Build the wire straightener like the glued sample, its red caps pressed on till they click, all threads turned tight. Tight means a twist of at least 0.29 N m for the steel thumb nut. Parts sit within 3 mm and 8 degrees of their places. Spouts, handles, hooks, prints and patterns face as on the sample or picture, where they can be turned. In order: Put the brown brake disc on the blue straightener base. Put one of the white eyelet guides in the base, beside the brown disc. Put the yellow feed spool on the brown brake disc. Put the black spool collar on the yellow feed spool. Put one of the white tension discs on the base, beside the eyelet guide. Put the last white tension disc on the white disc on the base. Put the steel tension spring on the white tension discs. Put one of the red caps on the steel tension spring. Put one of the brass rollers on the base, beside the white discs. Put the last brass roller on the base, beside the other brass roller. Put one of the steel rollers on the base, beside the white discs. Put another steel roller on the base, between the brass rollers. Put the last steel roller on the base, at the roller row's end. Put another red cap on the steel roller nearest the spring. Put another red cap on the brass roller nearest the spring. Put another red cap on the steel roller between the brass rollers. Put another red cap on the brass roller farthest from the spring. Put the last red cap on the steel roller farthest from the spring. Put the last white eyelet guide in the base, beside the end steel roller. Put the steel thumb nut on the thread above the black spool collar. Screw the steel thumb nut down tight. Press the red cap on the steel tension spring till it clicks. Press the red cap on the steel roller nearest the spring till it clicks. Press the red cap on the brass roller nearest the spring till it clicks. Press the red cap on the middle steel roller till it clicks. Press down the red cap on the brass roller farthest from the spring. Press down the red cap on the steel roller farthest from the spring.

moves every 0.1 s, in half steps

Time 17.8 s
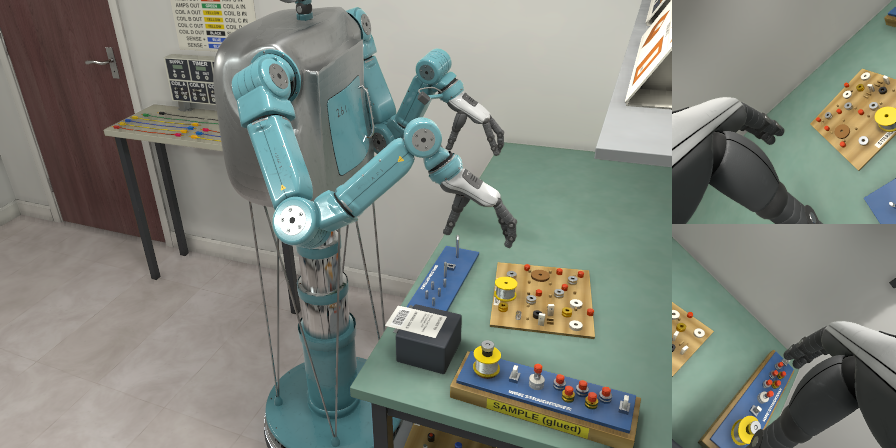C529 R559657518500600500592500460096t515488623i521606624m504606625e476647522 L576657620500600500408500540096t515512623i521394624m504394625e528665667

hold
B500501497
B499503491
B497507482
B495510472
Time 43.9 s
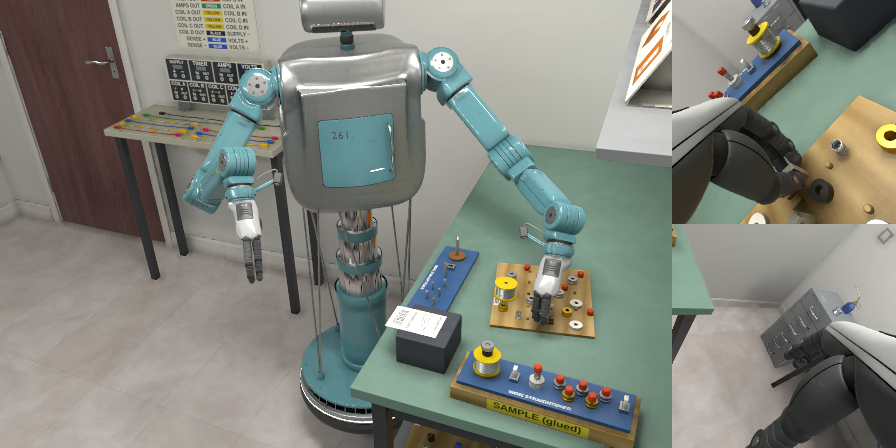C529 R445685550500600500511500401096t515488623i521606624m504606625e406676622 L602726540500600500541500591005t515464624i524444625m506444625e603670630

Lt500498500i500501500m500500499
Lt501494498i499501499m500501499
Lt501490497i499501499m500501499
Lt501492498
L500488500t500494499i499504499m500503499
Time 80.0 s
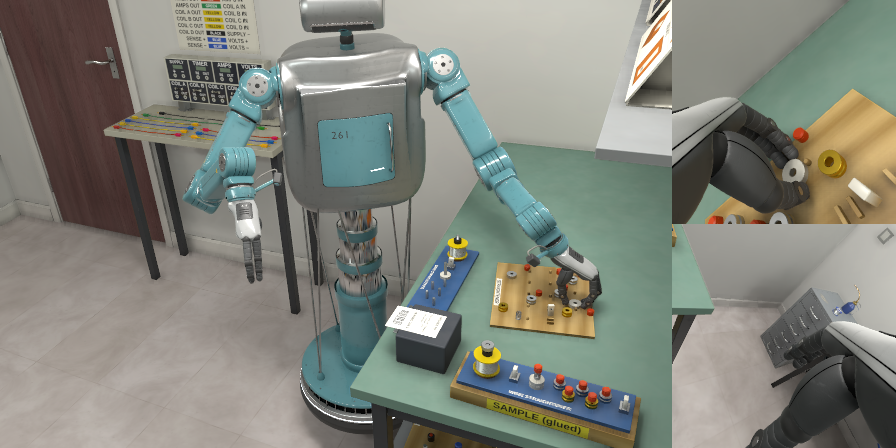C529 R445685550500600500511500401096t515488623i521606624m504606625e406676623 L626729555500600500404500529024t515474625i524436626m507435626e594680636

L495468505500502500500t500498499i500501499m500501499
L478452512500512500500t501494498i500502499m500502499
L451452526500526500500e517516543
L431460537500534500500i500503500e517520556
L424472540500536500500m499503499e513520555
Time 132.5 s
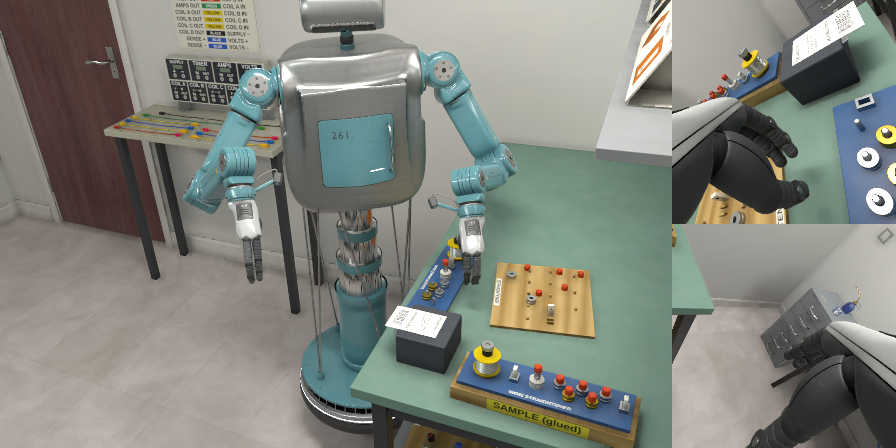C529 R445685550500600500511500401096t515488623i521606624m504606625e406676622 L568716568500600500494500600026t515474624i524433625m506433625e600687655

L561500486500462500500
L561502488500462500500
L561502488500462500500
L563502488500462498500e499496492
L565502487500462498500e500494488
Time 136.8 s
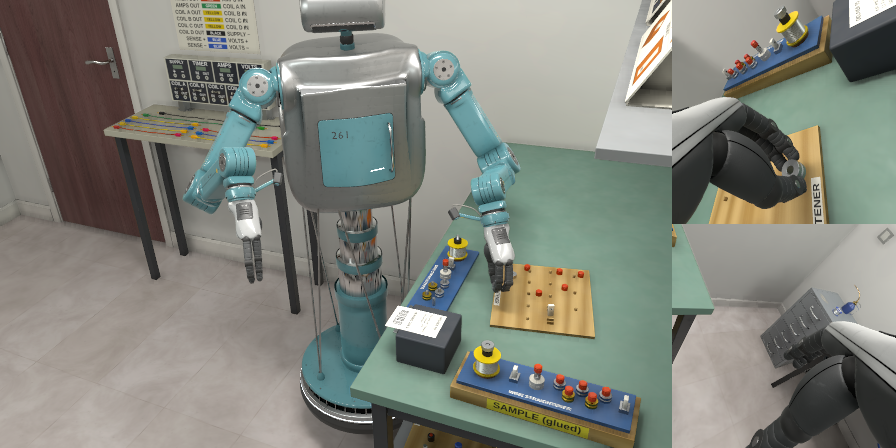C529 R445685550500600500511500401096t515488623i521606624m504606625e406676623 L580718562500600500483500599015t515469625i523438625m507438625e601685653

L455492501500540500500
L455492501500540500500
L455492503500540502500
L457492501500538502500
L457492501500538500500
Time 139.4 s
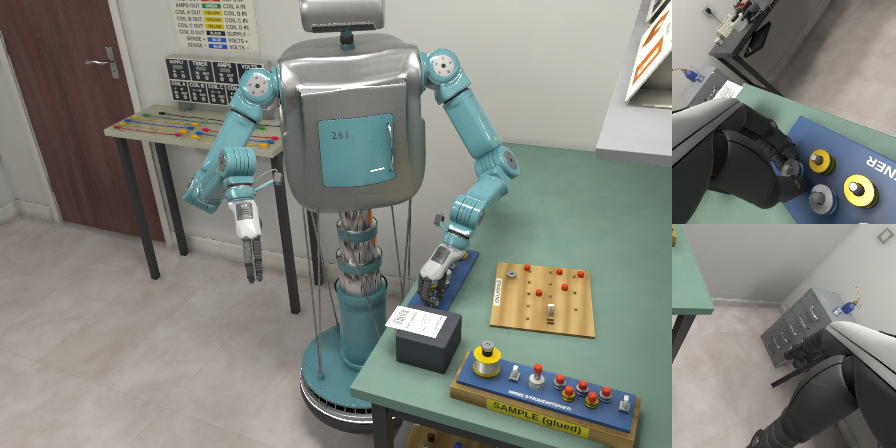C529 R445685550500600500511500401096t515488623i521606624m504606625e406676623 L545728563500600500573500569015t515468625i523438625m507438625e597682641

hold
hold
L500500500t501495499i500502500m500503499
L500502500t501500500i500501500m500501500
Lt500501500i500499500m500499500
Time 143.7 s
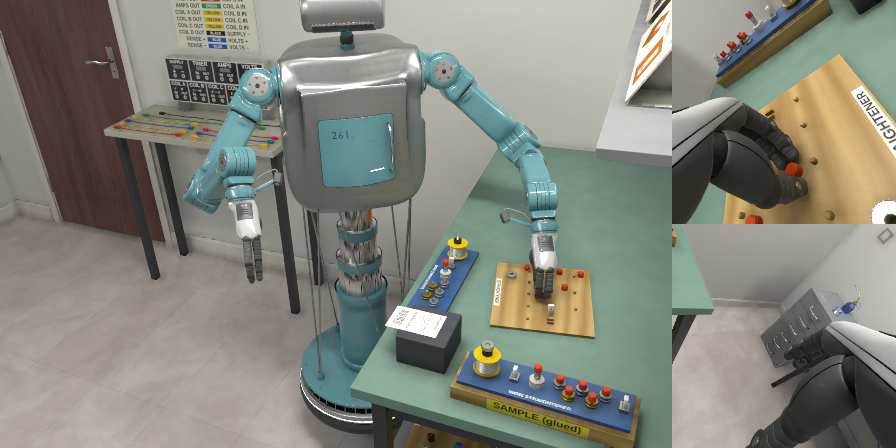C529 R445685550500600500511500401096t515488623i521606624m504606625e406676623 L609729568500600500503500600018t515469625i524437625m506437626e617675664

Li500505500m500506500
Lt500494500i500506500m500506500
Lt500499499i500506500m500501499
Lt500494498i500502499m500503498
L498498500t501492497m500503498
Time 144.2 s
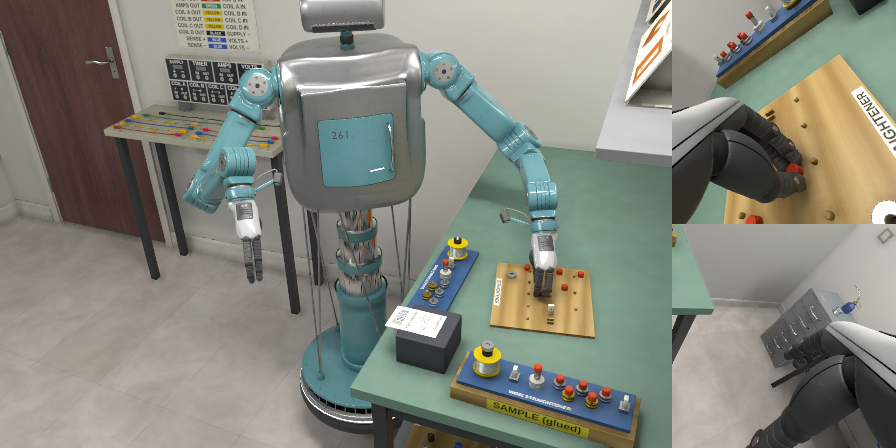C529 R445685550500600500511500401096t515488623i521606624m504606625e406676623 L609729568500600500503500600008t515466625i524443626m506442626e617675664

L494480501t501493498m500502499
L485460504500498500500i499501499
L458456511500494500500t500495499i499502499
L428464518500490500500m500503499
L409472523500488500500
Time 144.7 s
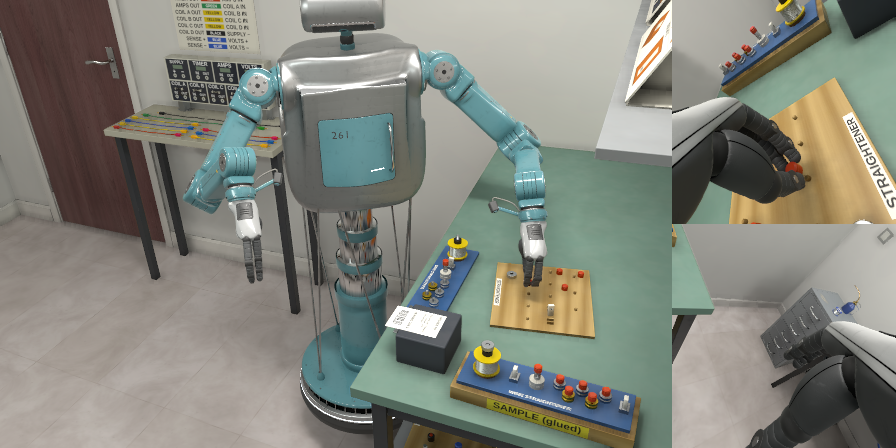C529 R445685550500600500511500401096t515488623i521606624m504606625e406676623 L602722570500600500500500600008t515464625i524441625m507441626e616676665

L403480524500486500500
L403484524500486500500t501494498
L403484524500486500500i499503499
L401486524502486500500
L403488524502486500500m499504498
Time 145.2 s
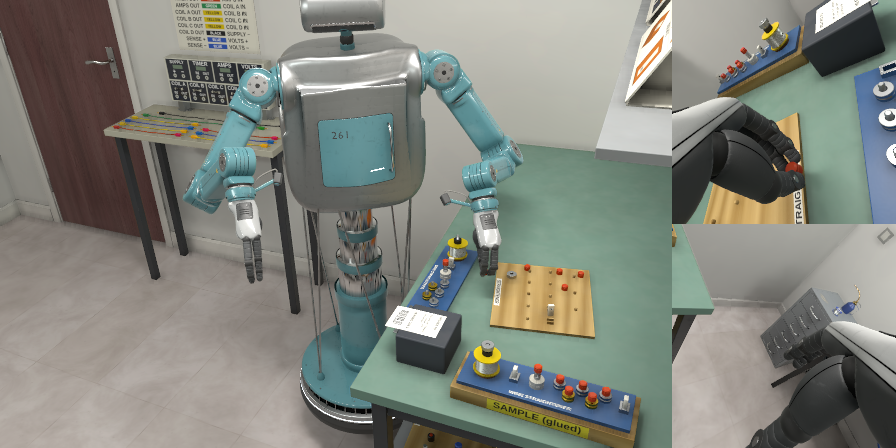C529 R445685550500600500511500401096t515488623i521606624m504606625e406676623 L574717577500600500486500599008t515464624i524441625m507442626e604686664

L405492523500486500500
L411500522500488500500
L432514517
L458524511500496500500
L481518505
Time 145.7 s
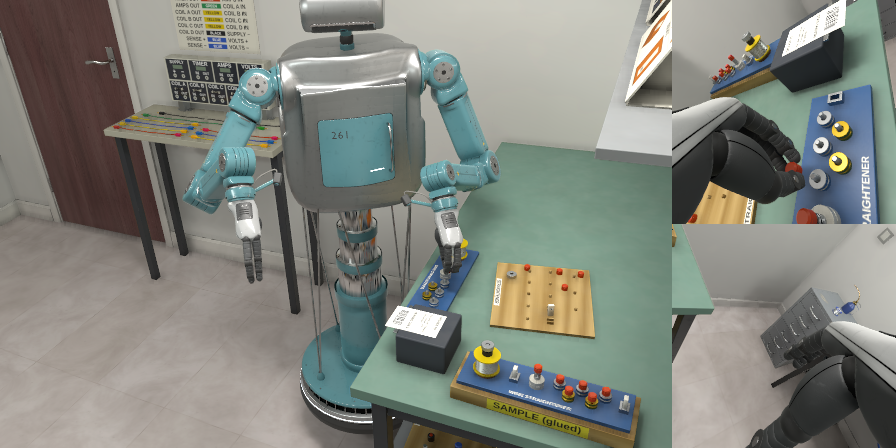C529 R445685550500600500511500401096t515488623i521606624m504606625e406676623 L555718581500600500477500597008t515464624i524441625m506442625e590693662

L494508501
hold
hold
hold
L500512502
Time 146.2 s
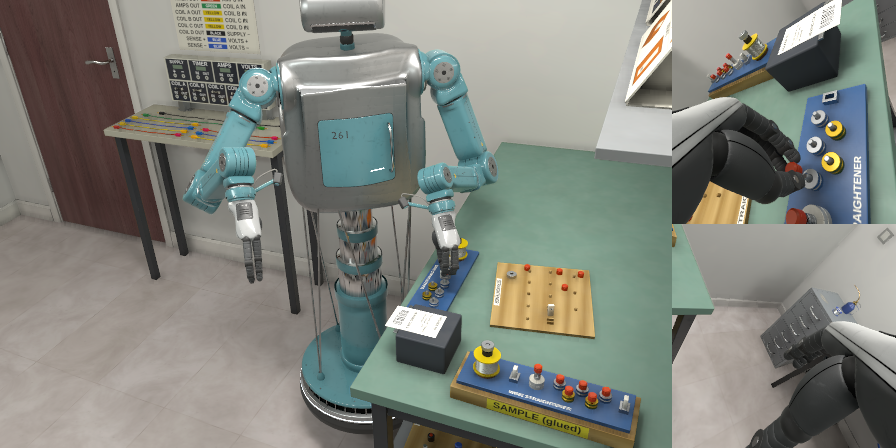C529 R445685550500600500511500401096t515488623i521606624m504606625e406676623 L554719581500600500477500597008t515464624i524441625m506442625e589693662

L500524502
L500528502
L500522500
L500512500
L500506500
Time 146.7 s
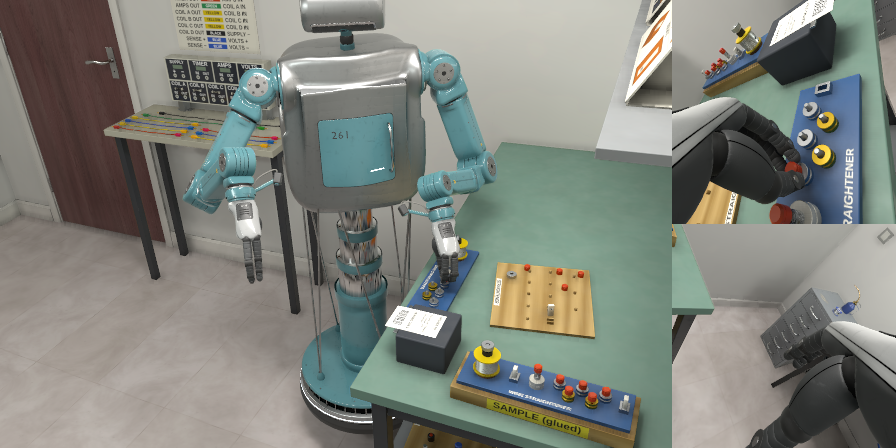C529 R445685550500600500511500401096t515488623i521606624m504606625e406676623 L554724582500600500477500597007t515464624i524441625m506442625e589693664

hold
hold
hold
Lt500497500i500502500m500501500
L500502500t500499500i500501500m500501500
Lt500501500i500499500m500499500
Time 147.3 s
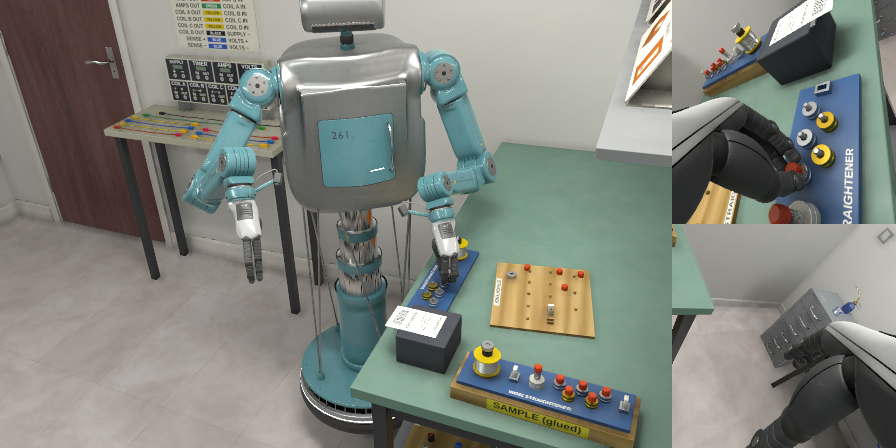C529 R445685550500600500511500401096t515488623i521606624m504606625e406676623 L554725582500600500477500597009t515465625i524441626m506442626e589693664

Lt500502500i500498500m500498500
Lt500502500i500497500m500497500
Lt500503500i500497500m500497500
hold
Li500500499
L502488500t500502500i500499500m500499500
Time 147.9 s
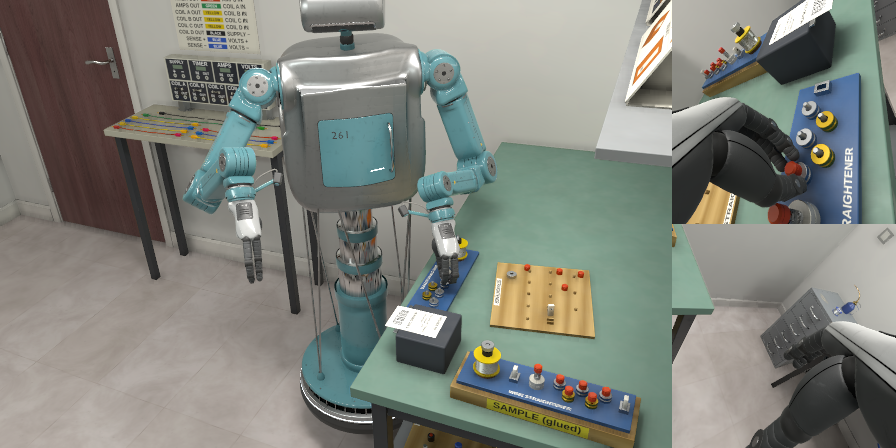C529 R445685550500600500511500401096t515488623i521606624m504606625e406676623 L554725582500600500477500597016t515468625i524437625m506438626e589693665

L510466500e514494488
L535456500500498500500
L571464500
L597480502500496500500
L609490504500494500500
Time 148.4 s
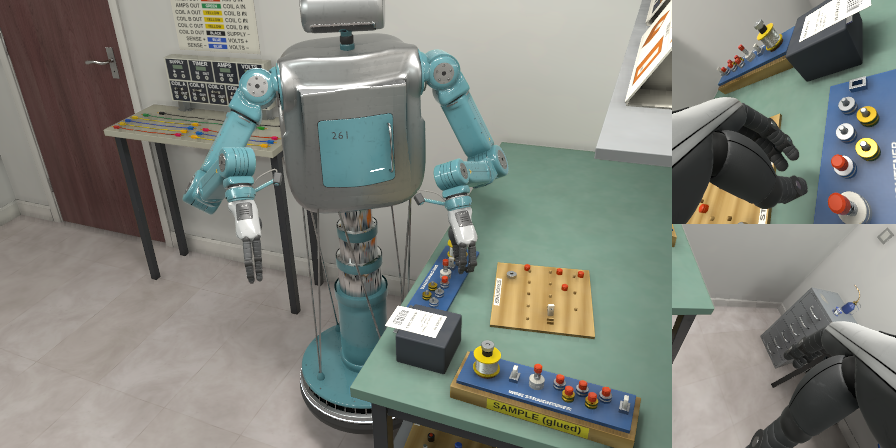C529 R445685550500600500511500401096t515488623i521606624m504606625e406676622 L567717582500600500475500597018t515470625i524436625m506437626e598690666

L610496506500494500500
L610498506500494500500
L610500508500494500500
L610500510500494500500
L609500512500492500500e551454535
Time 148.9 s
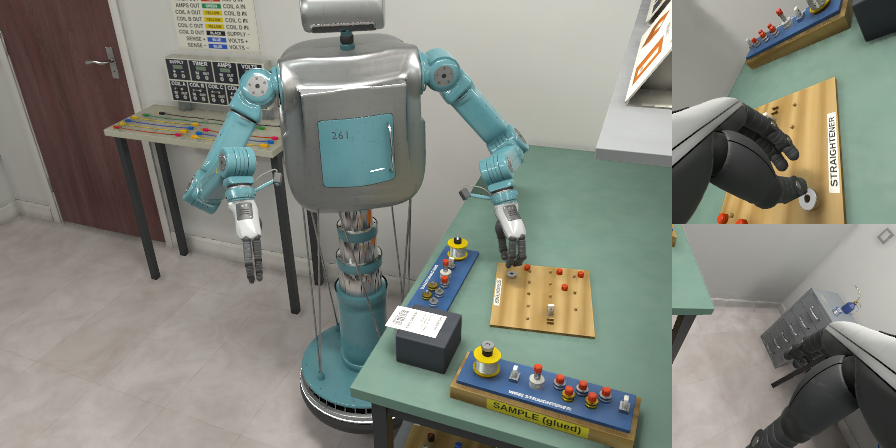C529 R445685550500600500511500401096t515488623i521606624m504606625e406676623 L596716584500600500470500595018t515470625i524436625m506437626e613680676

L609500514
L607504516500494498500
L605508516500494498500
L587518515
L561528510500496500500
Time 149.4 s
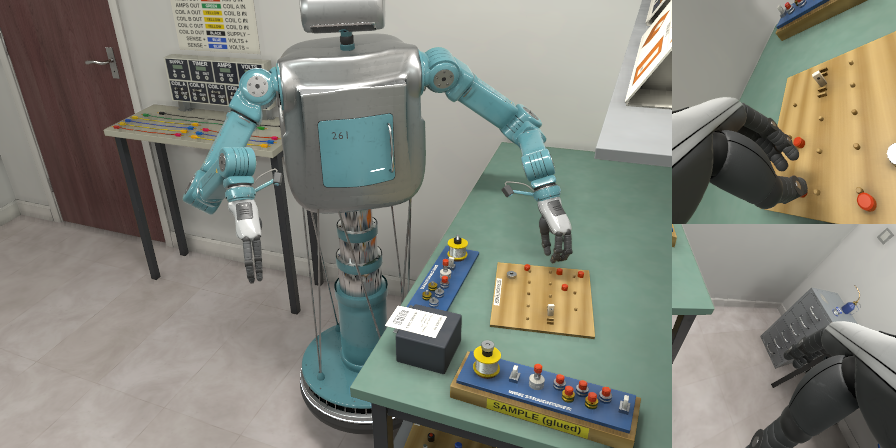C529 R445685550500600500511500401096t515488623i521606624m504606625e406676622 L621717587500600500466500594018t515470625i524436625m506437626e623669683

L533528508
hold
L502504500
hold
hold
L498516500
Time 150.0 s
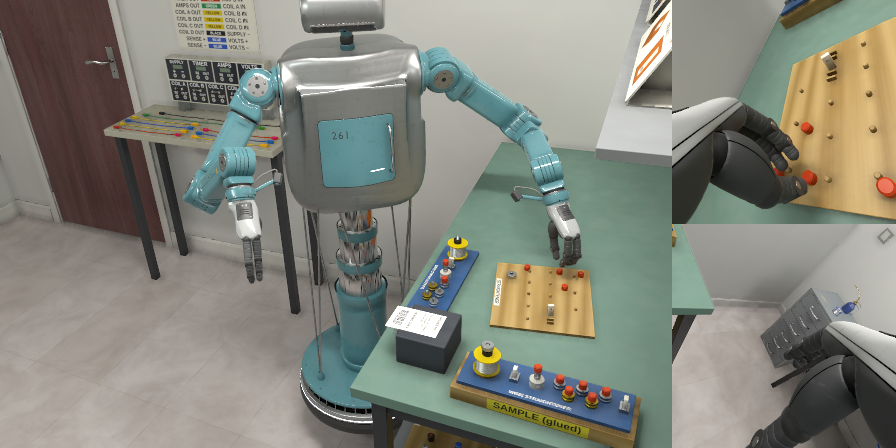C529 R445685550500600500511500401096t515488623i521606624m504606625e406676622 L627722589500600500464500593018t515470625i524436625m506437626e622669684

L498532500
L500538500
L500532500
L500518500
L500506500
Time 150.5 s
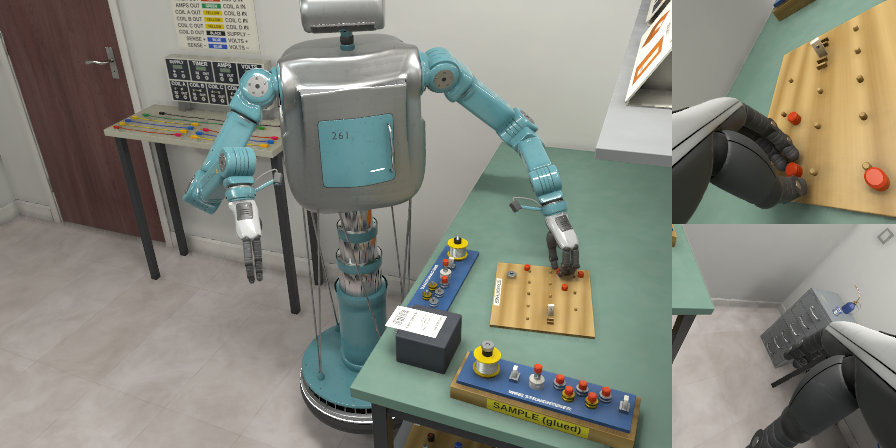C529 R445685550500600500511500401096t515488623i521606624m504606625e406676622 L627729589500600500465500593018t515470625i524436625m506437626e620672684

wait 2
Lt500493500i500505500m501506500
hold
Lt500493500i500505500m500506500
Lt500498499i500506500m500501499
Lt500495498i500502499m500503498
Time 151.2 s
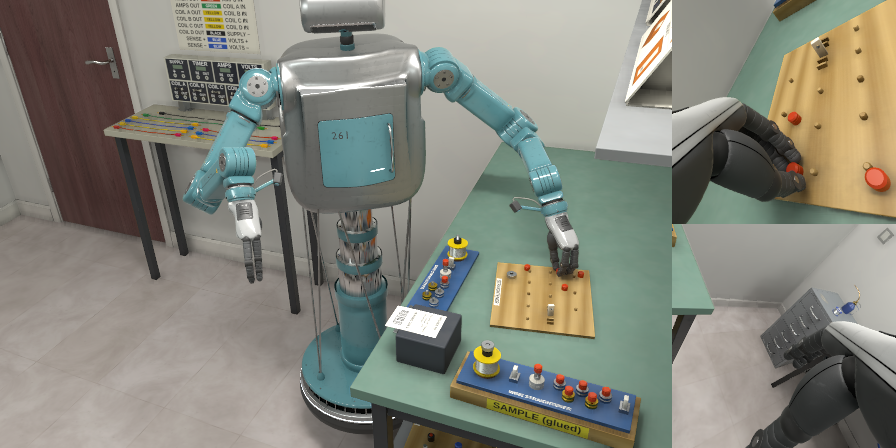C529 R445685550500600500511500401096t515488623i521606624m504606625e406676622 L627729589500600500464500593009t515465625i524441626m507442626e620672684

Lt501492497i499502499m500504498
L496490499t501492498i499500499m500503499
L490468496500502500500t501494498
L469458491500506500500t500495499i499503499
L436462483500512500500
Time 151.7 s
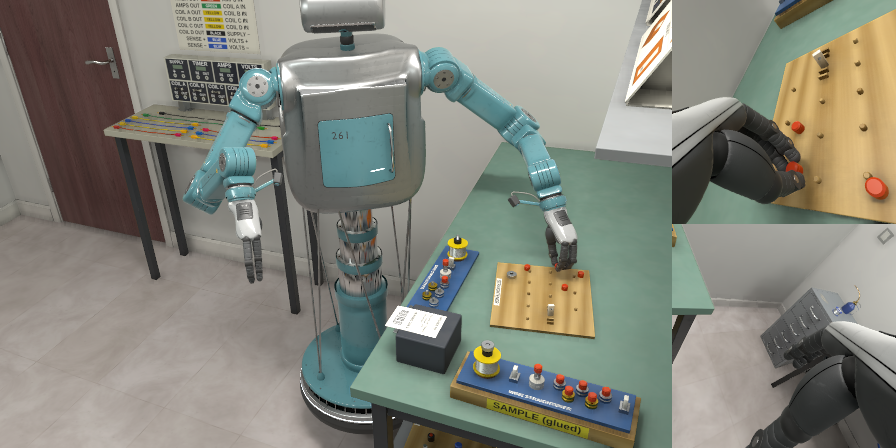C529 R445685550500600500511500401096t515488623i521606624m504606625e406676622 L624724588500600500466500594008t516464624i524440626m507442626e621671683

L411472477500516500500
L401480475500518500500
L398486477500518500500t500494498
L396490481500520500500i500503499
L393490484500522502500t500493498
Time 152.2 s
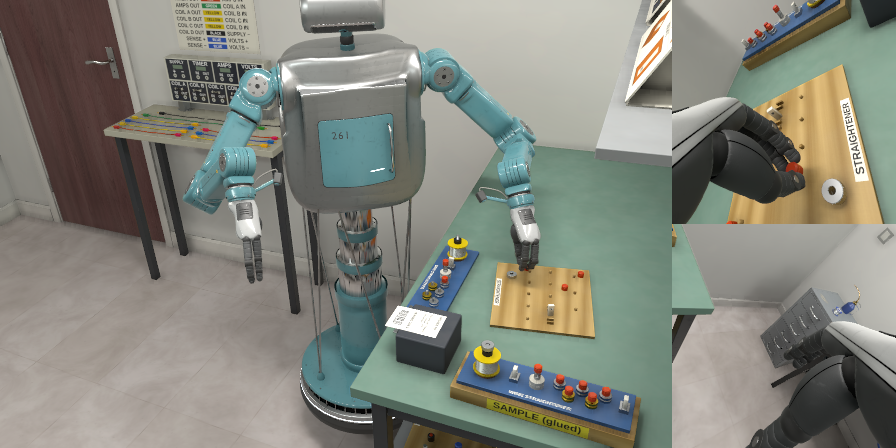C529 R445685550500600500511500401096t515488623i521606624m504606625e406676622 L599719582501600500481500598008t515464625i524441625m507442626e616677675

L395490486500522502500
L396488489500522500500t500494499
L394488490500522500500t500495499i499502499
L393490494500522500500
L395490499500522502500
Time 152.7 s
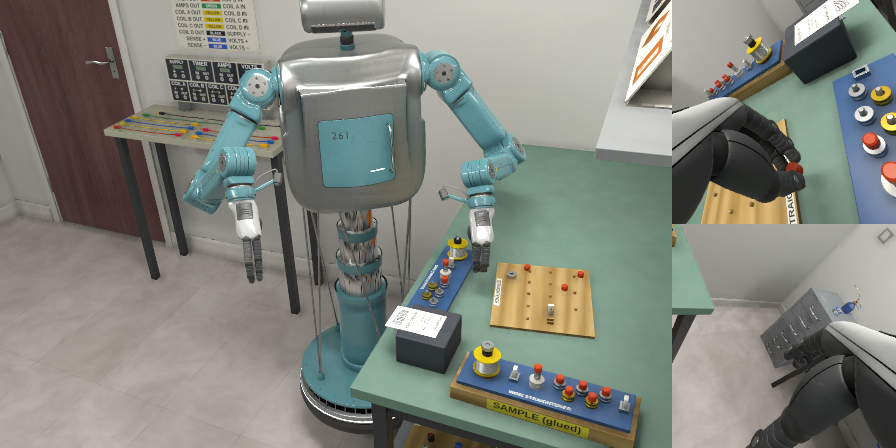C529 R445685550500600500511500401096t515488623i521606624m504606625e406676622 L571716579501600500501500600008t515464625i524441625m507442626e607684665

L396492501502520502500t500494498
L398498501500518500500i500503499
L415510502500514500500
L440524504500508502500
L467524503500504502500
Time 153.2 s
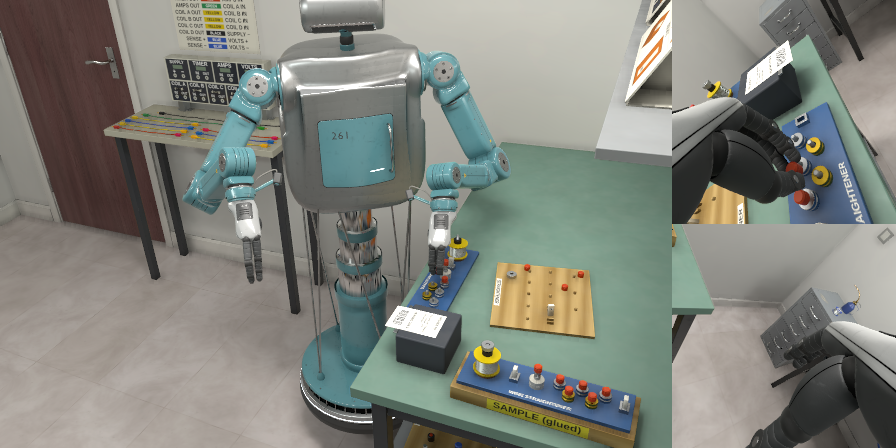C529 R445685550500600500511500401096t515488623i521606624m504606625e406676622 L548717579500600500515500599008t515464625i524441625m507442626e596690658

L488514502500502500500
hold
hold
L502512500
L502524500
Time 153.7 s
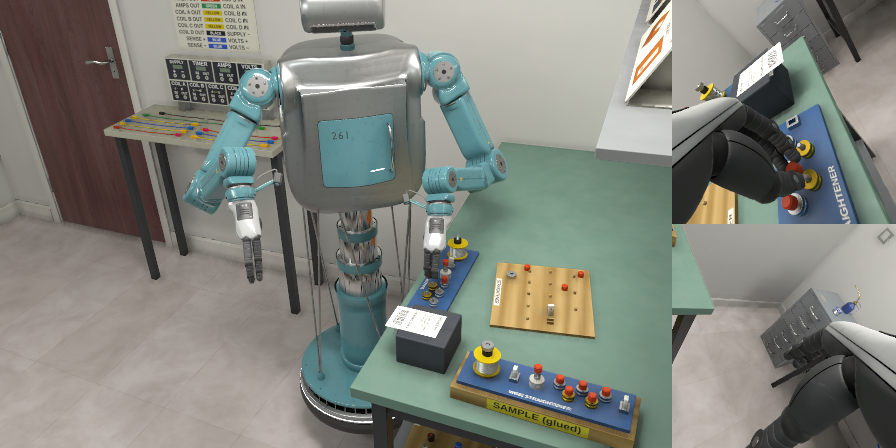C529 R445685550500600500511500401096t515488623i521606624m504606625e406676622 L546720580500600500516500599008t515464625i524441625m507442626e594690659

L502528502
L502522502
L502514500
L500506500
hold
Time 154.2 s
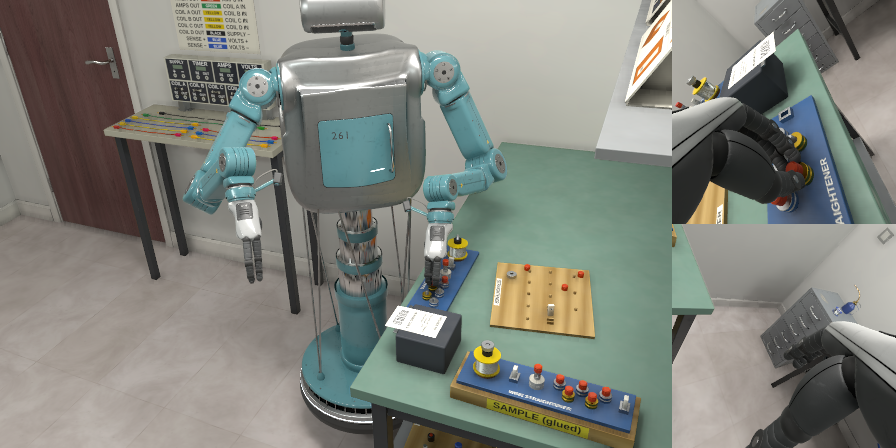C529 R445685550500600500511500401096t515488623i521606624m504606625e406676622 L547724580500600500516500599008t515464625i524441625m507442626e594691661

hold
L500500500t500497499i500501499m500502499
L500502500t500501500i500501500m500501500
Li500499500m500499500
Lt500501500i500498500m500498500
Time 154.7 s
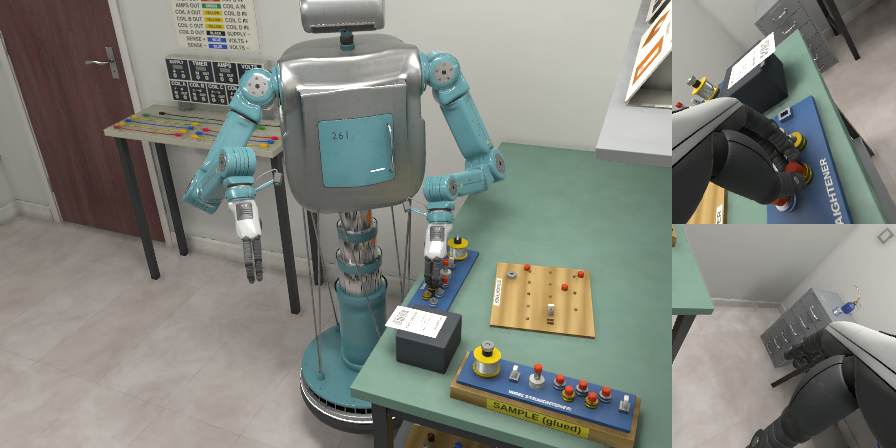C529 R445685550500600500511500401096t515488623i521606624m504606625e406676622 L547725580500600500516500599009t515465625i524440625m507442626e594691661

Lt500502500i500497500m500497500
Lt500503500i500497500m500497500
Lm500497500
Lt500502500i499500500
L502488500t500502500m500498500
